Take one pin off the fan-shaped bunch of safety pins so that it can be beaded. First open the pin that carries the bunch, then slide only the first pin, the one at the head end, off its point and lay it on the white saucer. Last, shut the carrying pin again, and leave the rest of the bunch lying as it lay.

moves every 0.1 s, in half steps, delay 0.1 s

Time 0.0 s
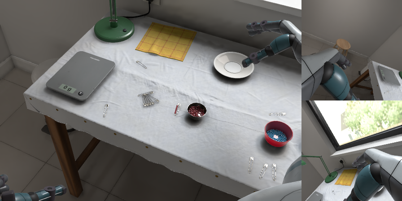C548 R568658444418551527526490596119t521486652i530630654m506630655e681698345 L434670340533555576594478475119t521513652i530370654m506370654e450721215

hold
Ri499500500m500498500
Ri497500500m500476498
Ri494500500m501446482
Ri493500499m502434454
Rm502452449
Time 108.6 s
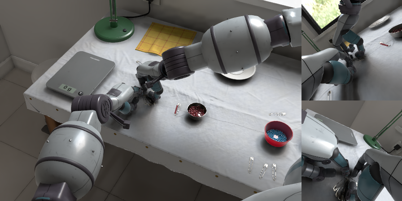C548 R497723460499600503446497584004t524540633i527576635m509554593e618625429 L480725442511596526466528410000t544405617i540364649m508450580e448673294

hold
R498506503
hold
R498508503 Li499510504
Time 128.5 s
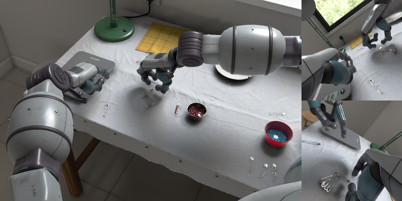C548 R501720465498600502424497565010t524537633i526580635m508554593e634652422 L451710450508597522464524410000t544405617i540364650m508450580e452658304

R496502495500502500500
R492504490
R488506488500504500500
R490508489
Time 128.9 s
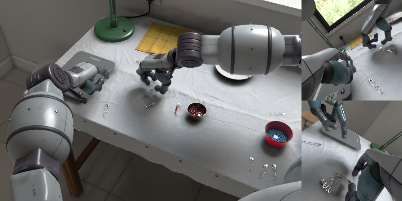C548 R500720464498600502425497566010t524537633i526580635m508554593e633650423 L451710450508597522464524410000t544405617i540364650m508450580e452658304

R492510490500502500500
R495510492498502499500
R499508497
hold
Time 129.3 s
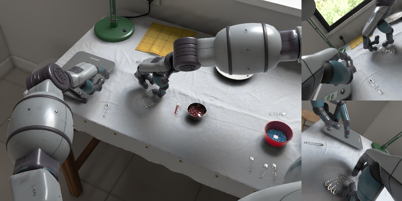C548 R498722462498600502426497568010t524537633i526580635m508554593e630642425 L451711450508597522464524410000t544405617i540364650m508450580e452658304

hold
hold
hold
R500502500
hold
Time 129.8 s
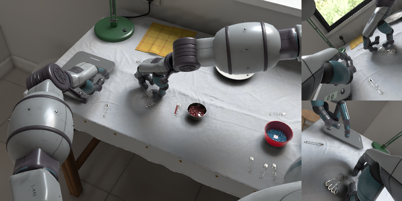C548 R498722462498600502426498568010t524537633i526580635m508554593e630642425 L451711450508597522464524410000t544405617i540364650m508450580e452658304

R500502500
hold
R500502500
hold
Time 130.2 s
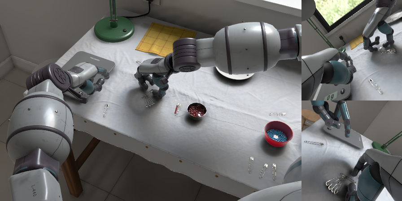C548 R498723462498600502426498568010t524537633i526580635m508554593e630641425 L451711450508597522464524410000t544405617i540364650m508450580e452658304

R500502500
hold
hold
hold
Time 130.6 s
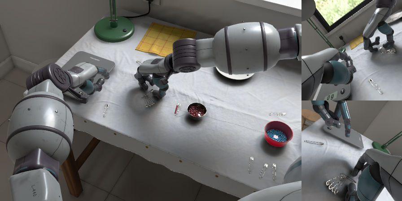C548 R498723462498600502426498568010t524537633i526580635m508554593e629641425 L451710450508597522464524410000t544405617i540364650m508450580e452658304

hold
R500502500
hold
R500502500
hold
R500502500
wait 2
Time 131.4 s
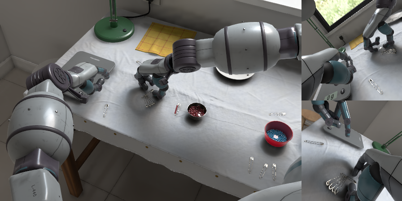C548 R498723462498600502427498568010t524537633i526579635m508554593e629640425 L451710450508597522464524410000t544405617i540364650m508450580e452658304

Rt500503500i500497500
Rt500505500i501495500
hold
R500502500t500503500i500495500
R500504500t500502500i500496500
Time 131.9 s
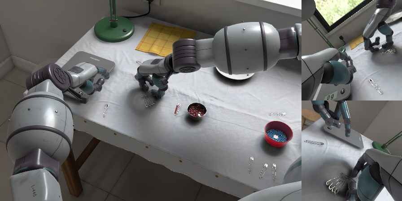C548 R498723462498600502427498568003t524541633i527575635m508554593e629640425 L451710450508597522464524410000t544405617i540364650m508450580e452658304

Rt500502500i500496501
R500502500t500503500i500496501
Rt500504500i500496501
Rt500504500i501495500
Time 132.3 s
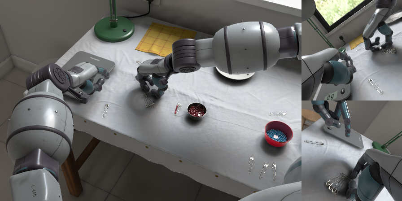C548 R498723462498600502427498568000t524544633i527570635m508554593e629640426 L451710450508597522464524410000t544405617i540364650m508450580e452658304

Rt500501500i500498500
Rt500501499i500498499
Rt500503498i500497498m500500496
hold
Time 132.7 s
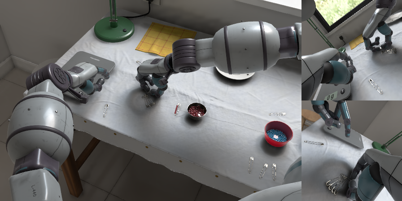C548 R498723462498600502427498568000t524545633i527569635m508554593e629640426 L451710450508597522464524410000t544405617i540364650m508450580e452658304

Rt501504498i501496498m500500496
Rm500500496
R502502501
Rm500500496
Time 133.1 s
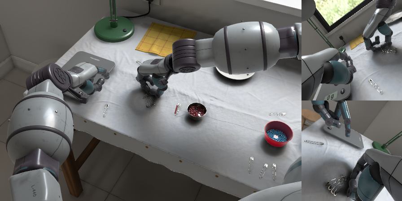C548 R498724462498600502427498568000t525547632i528565633m509554587e629640426 L451710450508597522464524410000t544405617i540364650m508450580e452658304

R500502500m500500496
hold
Rm500501498
hold
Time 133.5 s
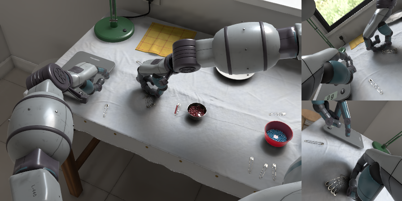C548 R498724462498600502427498568000t525547632i528565633m509554582e629640425 L451710450508597522464524410000t544405617i540364650m508450580e452658304

hold
hold
R500500500502508501500
R503500499502516501500
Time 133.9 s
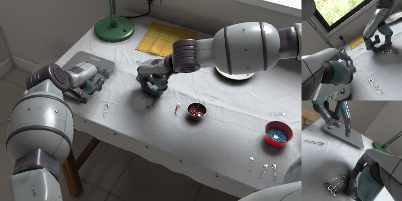C548 R498724462498600502427497568000t525547632i528565633m509555582e629640425 L451710450508597522464524410000t544405617i540364650m508450580e452658304

R504500498500522500500
R502500497500528500500t500502500i500499500
R503498495500532500500m500500499
R504498493500534500500i500498500m500500498
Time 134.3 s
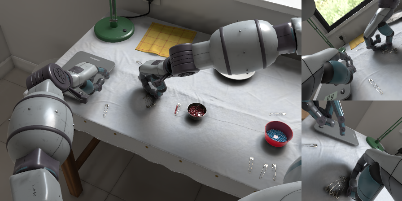C548 R499723461498600502440497580000t525548632i528565634m509555582e626633427 L451710450508597522464524410000t544405617i540364650m508450580e452658304

R503500495500536500500t500502499
R502500497501534498500m500500498
R501500494501532498500t500503499i500498499
R501500494500532500500
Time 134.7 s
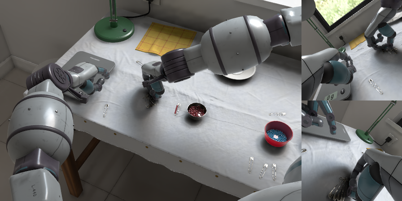C548 R500723460499600503462497593000t525548632i528565634m509555579e618623429 L451710450508597522464524410000t544405617i540364650m508450580e452658304

R501500494500530500500
R502500497499522497500
hold
R500500500
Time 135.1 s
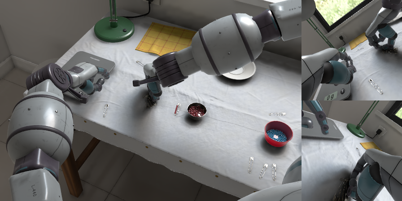C548 R500723459499600503480497598000t524548632i528565634m509555579e610617430 L451711450509597522464524410000t544405617i540364650m508450580e452658304

Rm500500501
R500500500500500500500t500501500i500499500
Rt500499500i500502501m500500502
Rt500494500i499508501m500501505
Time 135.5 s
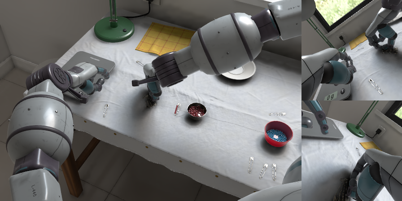C548 R500723459500600503480497598000t524548633i528565634m509555580e609617430 L451710450508597522464524410000t544405617i540364650m508450580e452658304

Rt500490501i498513501m500499511
Rt500491501i498513501
Ri499510500m500499508
Ri499506500m500500503
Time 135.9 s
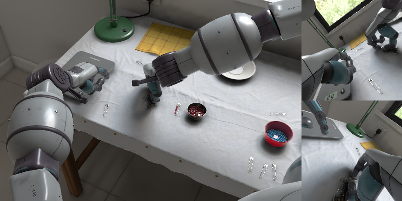C548 R500723459500600503480497598007t524539633i526578635m509554590e609617430 L451710450508597522464524410000t544405617i540364650m508450580e452658304

Ri500502500m500500502
Rt500499500i500499500
Ri500498500
Ri500498500
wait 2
R502490501
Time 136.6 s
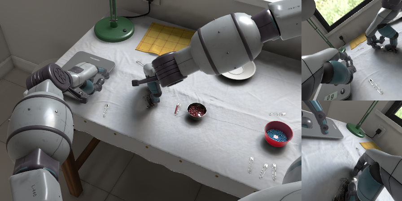C548 R500723459500600503480497598009t524537633i526580635m509554593e609617430 L451710450508597522464524410000t544405617i540364650m508450580e452658304

R502478501
R506474506502498501500
R514476511504496500500
R521480515506494501500
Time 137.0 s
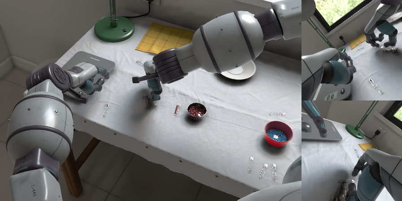C548 R501720460499600503480497598009t524537633i526580635m509554593e612618430 L451710450509597522464524410000t544405617i540364650m508450580e452658304

R521484515506492501500
R514492511
hold
hold
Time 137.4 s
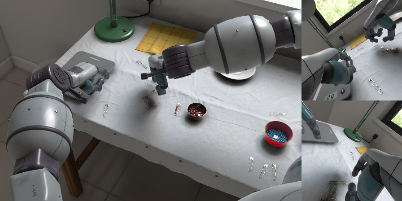C548 R504716463498600507475493597009t524537633i526580635m509554593e622627428 L451710450508597522464524410000t544405617i540364650m508450580e452658304

R498500499
hold
hold
R496506500498486499500t500501500i500499500
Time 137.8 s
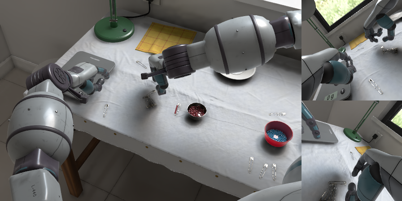C548 R504716463498600507476493597009t524537633i526580635m509554593e622627428 L451710450508597522464524410000t544405617i540364650m508450580e452658304

R493514500496470500500t500501499i500498499m500500499
R493518500496464500500t500501500i500499500m500501500
R493520500496466500500i500499500m500501500 L502500501
R493520500498472499500t500502499i500498499m500500498
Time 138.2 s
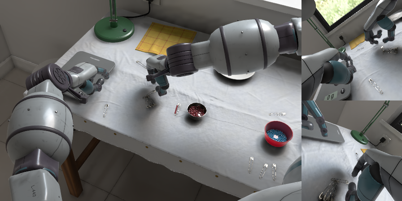C548 R503719462498600504459495591008t524538633i526578635m509554592e627636426 L451711450508597522464524410000t544405617i540364650m508450580e452658304

R493520500498480499500t500499500i500499500m500499500 L498500499
R497514498499488502500t500500501
R498504499499496502500t500500501i500501501m500500501
hold
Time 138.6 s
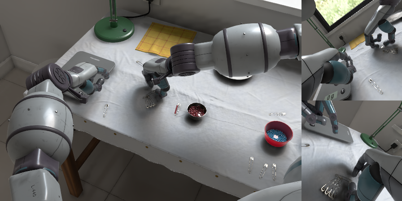C548 R502722462499600503445497584007t524538633i526577635m509554592e630641425 L451710450509597522464524410000t544405617i540364650m508450580e452658304

R499498502 L500500500
hold
L500500500
R502502501
